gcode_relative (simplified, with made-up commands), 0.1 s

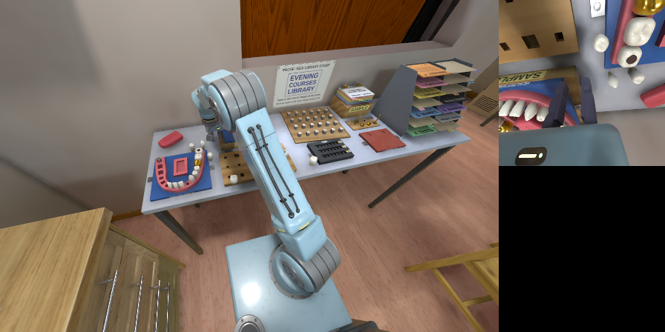R 611 178 1021, -1 0 -100, -6 100 0, 21. Base. Head -14 51. Camera 14 166 1534, 61 -16 -78, -25 -97 0

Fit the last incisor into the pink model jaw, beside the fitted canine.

G91 G1 X-0.6 Y-22.3 Z2.2 A0.1 B0.1 C2.0 S21.0
